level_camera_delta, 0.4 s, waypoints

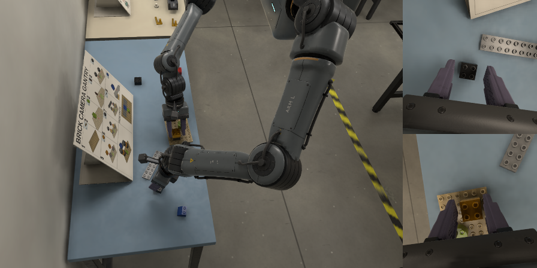R -18 1080 766, 8 93 -35, -97 0 -23, 43. L -78 1064 543, -32 94 13, 36 0 93, 49. Base. Camera 1127, 6 82 58, 100 -7 0

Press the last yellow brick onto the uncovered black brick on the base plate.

R494451533507526496506 L500500500 B500500500
